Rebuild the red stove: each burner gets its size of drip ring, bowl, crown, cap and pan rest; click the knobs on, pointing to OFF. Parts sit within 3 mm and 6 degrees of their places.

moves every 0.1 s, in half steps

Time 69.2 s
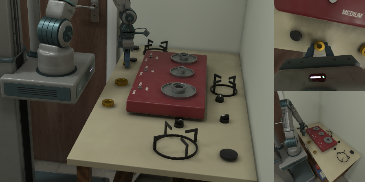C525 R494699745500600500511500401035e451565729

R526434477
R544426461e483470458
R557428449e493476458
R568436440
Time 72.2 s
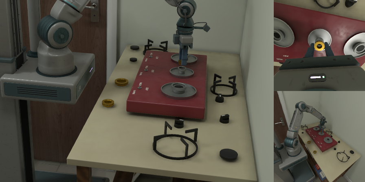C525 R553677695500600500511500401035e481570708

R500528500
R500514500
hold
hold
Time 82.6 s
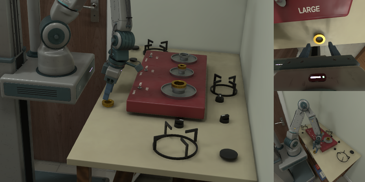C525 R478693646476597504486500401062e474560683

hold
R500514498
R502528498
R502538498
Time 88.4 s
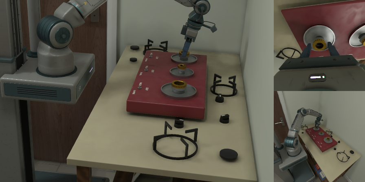C525 R559681736476597504485500401058e491592725

hold
R500492500
R500478500500498500500
R493466509500492498505
R479460527499482494500
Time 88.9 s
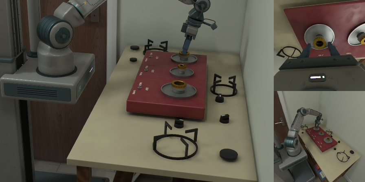C525 R559678736476597504486500401060e490590725

R463468546499472492500e453468527
R451480564499466490500e444468536
R445494570499464490500
R444500575501462490500
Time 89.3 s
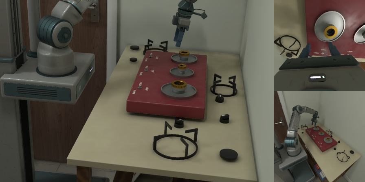C525 R549672748482598498509500400063e479584731

R444506575501462490500
R444510577503462490500
R444512577503462490500
R444514575503464490500
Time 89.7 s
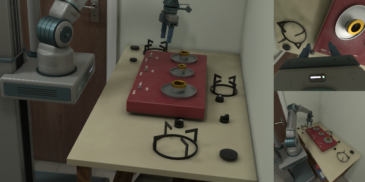C525 R537674763491599496536500407063e469579736

R444516575505464489500
R444518575507462491500e456494523
R444520575505462491500e460498523
R444522577505462491500e464500520
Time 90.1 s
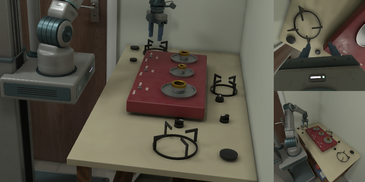C525 R525678779498600498559500419063e460578740

R444522577507464493500e470502517
R444524575509464493500
R444526575509462493500
R444528575509462493500
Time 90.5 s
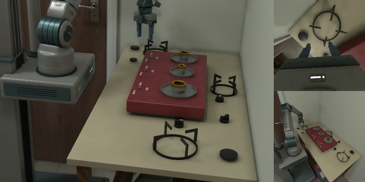C525 R514683794503600504578500438063e454579744

R447532570508464495500
R453534564508468495500
R465534548508476495500
R481532526506484497500
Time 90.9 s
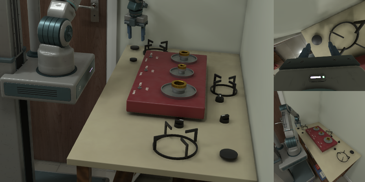C525 R504690807505599511590500457063e452582747

R493526509
R500514502
hold
hold
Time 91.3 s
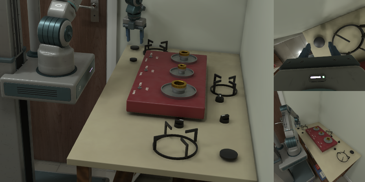C525 R503694808505599512592500460063e452583748

hold
hold
R498514500
R498530502
R498540502
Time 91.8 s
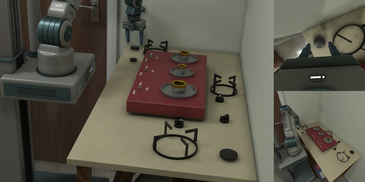C525 R502697808505599512592500460063e453585749

R500536500
R500524498
R500512500
hold
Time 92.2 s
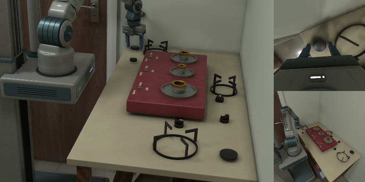C525 R503702809505599512592500460063e454588751

hold
R500498500500498500460
R500500500500498500460
R500500500500500500460
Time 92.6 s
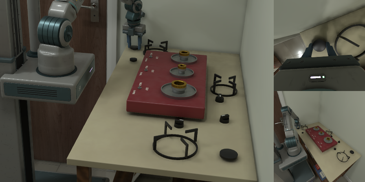C525 R502702809505599512592500460046e455588751

R500500498500500500490
R500496498500500500490
R500484498500500500490
R502468498e487484493
R510448485500502500500
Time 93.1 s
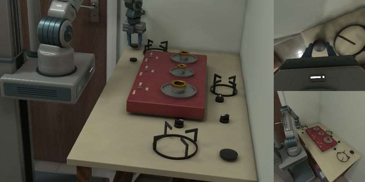C525 R503698808505599512592500460046e454586750

R523436469500506500500
R540432447500508500500
R553438430500508500500
R561444419500508500500
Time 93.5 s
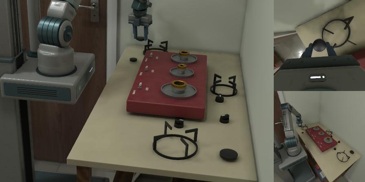C525 R512685797506599512590500456046e454578742

R563450417500508500500
R563456415500508500500
R563458415500508500500
R563460415500510500500e518480464
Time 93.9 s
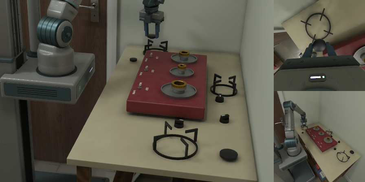C525 R525676780506599512587500450046e459571732

R563462415500510500500
R563466415498508500500
R567466412498508500500
R566468410500508500500
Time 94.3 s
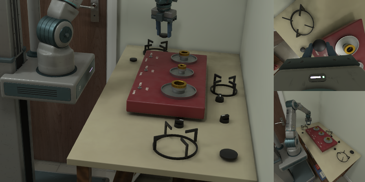C525 R539669762507599511584500445046e464568725

R564472410500508500500
R566474410500508500500
R567478412500508500500
R561484419500508498500
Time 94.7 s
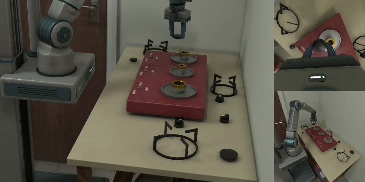C525 R553664744507599511580501440046e471568717

R553494430500508498500e530512485
R535508452
R519522476
R505518491
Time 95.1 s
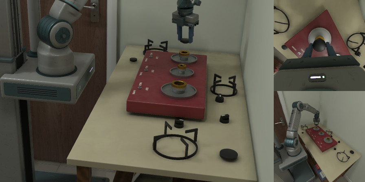C525 R559666736508599510579500438046e476570715

R500508498500502500500
hold
hold
hold
R500514500
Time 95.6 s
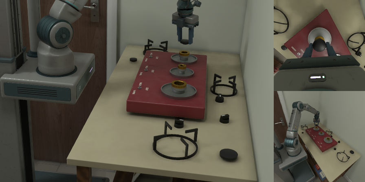C525 R559667736508599510578500438046e476570715

R500532500
R500546500
R500546500
R498538500
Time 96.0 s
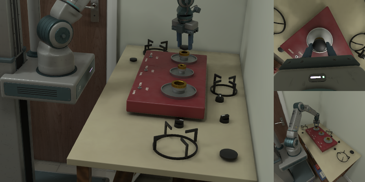C525 R559675736508599510578500438046e479573716

R498526500
R498512500
R500504498
hold
hold
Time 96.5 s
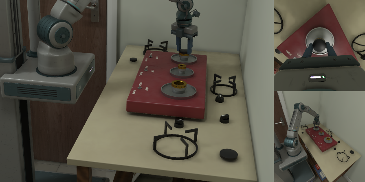C525 R559678736508599510578500438046e480574716

R500500500500500500512
hold
hold
hold
R500492500
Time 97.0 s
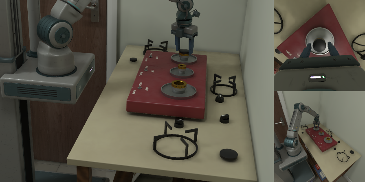C525 R559678736508599510578500438058e480574716

R500480500
R487468508498500500500
R462466520498500502500
R434470536496500502500
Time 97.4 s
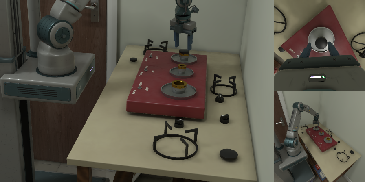C525 R556673738508599510578500438058e477571716

R416482544496500504500e439468517
R407490549496500504493e436472519
R405500551496500504500
R405504551494498503500
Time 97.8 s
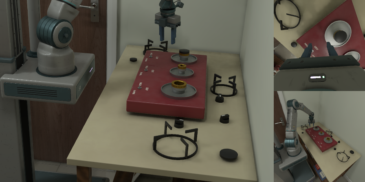C525 R538671747505600507578500437051e464565719

R405510551494498505500
R405518551496500504500
R407526549496500504500
R411536546496500504500
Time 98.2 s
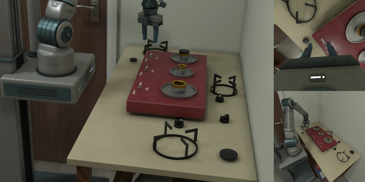C525 R518674757503600504578500438051e454562722

R417548545496500504500e470510538
R430560538496500504500
R449568528496500502500
R469564513
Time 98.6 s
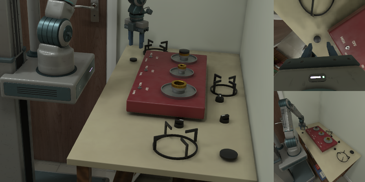C525 R503686765501600501578500438051e450566730

R487552506498500502500
R496532500
R500514500
R500504500
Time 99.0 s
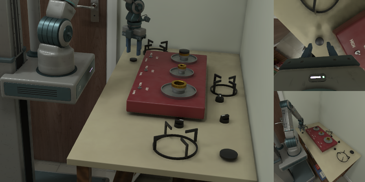C525 R501694765500600500578500438051e452569734

hold
hold
hold
hold
R502514500
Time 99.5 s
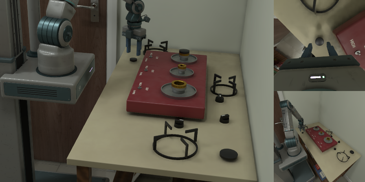C525 R501694765500600500578500438051e452569734

R502530500
R502540500
R500538500
R500526498
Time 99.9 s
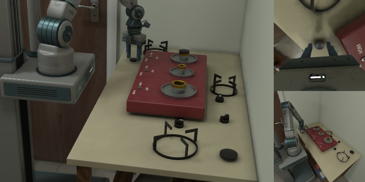C525 R502702765500600500578500438051e456573737

hold
R500502500
hold
R500500500500500500460
R500500500500500500460
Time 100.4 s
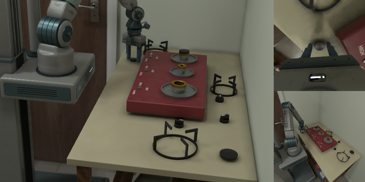C525 R502702765500600500578500438051e456574737

R500498500500500500460
R500498500500500500490
R500490500500500500490
R500476498500500500490
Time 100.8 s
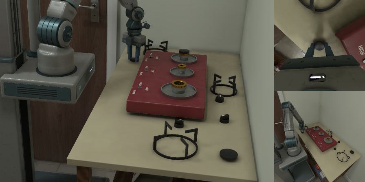C525 R502702765500600500578500438034e456573737

R503456494500502500500
R508434485500506500500
R519420472500508500500e475460460
R531414456500508500500e481460452
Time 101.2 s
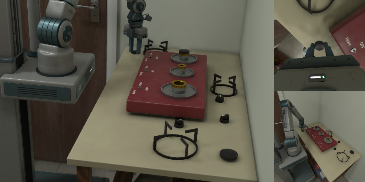C525 R503692763500600500577500436034e452567731

R542418441500508500500e490464449
R550428428500508500500
R554438422500508500500
R559448417500508500500
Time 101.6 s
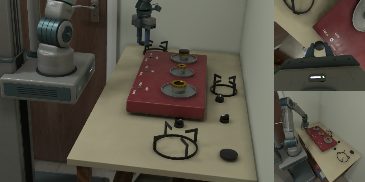C525 R514674749500600500572500431034e452560720

R561456415500508500500
R563462413498508500500
R563468411498508500500
R564472410500508500500
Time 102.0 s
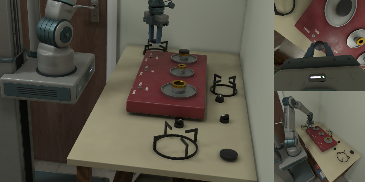C525 R527666731500600500568500427034e456558713

R564478408500508500500
R564482408500508500500e536510484
R564486408500508500500
R566492408500508500500
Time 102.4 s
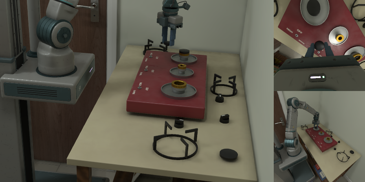C525 R540662713499600500564501423034e464560708

R563498411498508498500
R555506419498508498500
R542514439500506498500
R524526465
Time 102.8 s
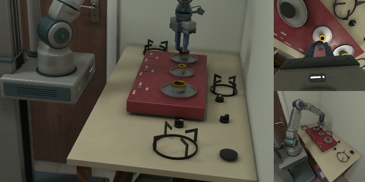C525 R552663696500600500560500420034e474564705

R511524487500502500500
R502514498
hold
hold
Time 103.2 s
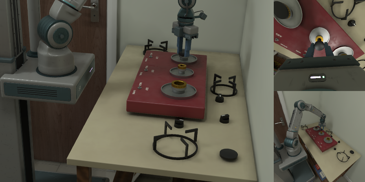C525 R553667695500600500559500420034e477566704

hold
hold
R500510500
R500522500
R500536500
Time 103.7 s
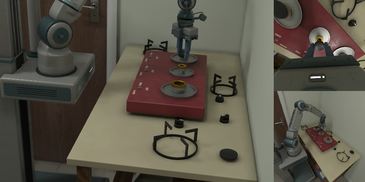C525 R553669695500600500559500420034e478567705

R500540500e517516510
R500538500e515516510
R500530500e513512507
R500522498
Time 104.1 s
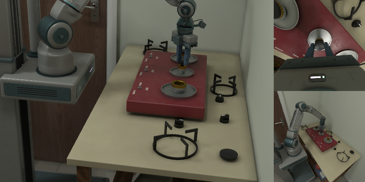C525 R553676695500600500559500420034e481570706

R500518500
hold
R500504500
hold
hold
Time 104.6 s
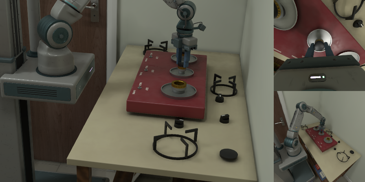C525 R553679695500600500559500420034e482570706

R500502500500500500513
hold
hold
hold
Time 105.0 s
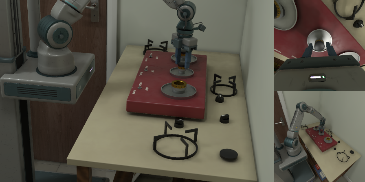C525 R553679695500600500559500420047e482571706

R500492500
R500476498
R502464484500504498526
R507462455502512496500
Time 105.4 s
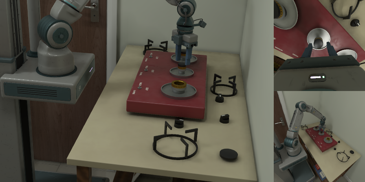C525 R554674693501600500558500418066e480569705

R516472424504520496500
R521482399505524493500
R522494391505524493500e521506457
R520500387503524492500
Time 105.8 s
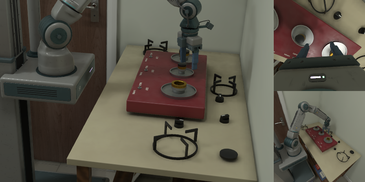C525 R558671672505600503544500410073e482568697

R522506389503524492500
R522506387503524492500
R522510387501524492500
R522510389501526492500
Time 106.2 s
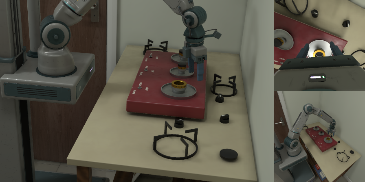C525 R563673649512599503527500404073e488571687

R522512389501526492500e533528452
R522514387501524492500e535532450
R524516389501524490500e532534446
R522516389501524490500
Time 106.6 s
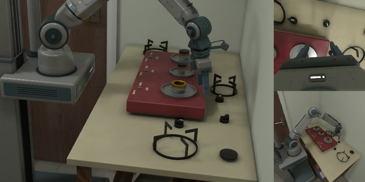C525 R568675626518598502510500400073e495577676

R522516387499524490500
R522516387499526492500
R522518389499526492500
R522520387499524490500
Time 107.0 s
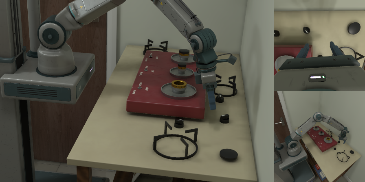C525 R573679603524597498492500400073e501586662

R522522387499524490500e519556437
R522522389499524490500
R522524389497526490500
R520526387497526490500
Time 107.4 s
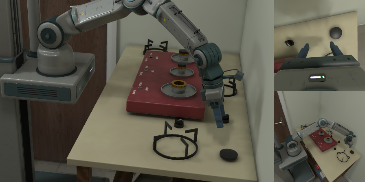C525 R578684580529595493475500403073e505599648

R518528393497524492500
R518530405497522492500
R514530428495516492500
R509532457497510494500
